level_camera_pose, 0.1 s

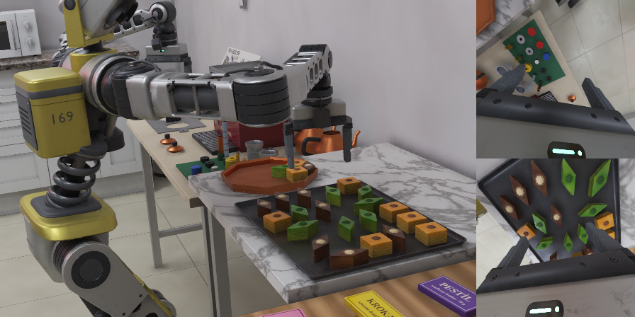R 143 392 1256, 1 100 -1, 99 -1 14, 110. L -217 308 1780, 0 100 0, -92 0 40, 110. Base. Camera 528, -2 29 96, 100 7 0
R536598564501600499599499514110 L446577695500600500408500540110 B500500500

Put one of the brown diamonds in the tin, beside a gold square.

R536601566500600500600500499110
